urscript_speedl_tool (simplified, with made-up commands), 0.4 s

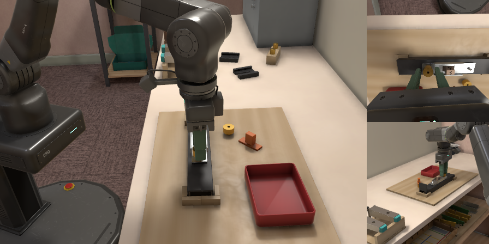R 8 409 554, -1 100 0, -6 0 100, 35. Camera 482, -3 53 85, 100 6 0

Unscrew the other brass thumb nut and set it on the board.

speedl(in_tool([0.000, 0.000, 0.000, 0.00, 0.00, 0.00]), a=5)
rq_move(209)
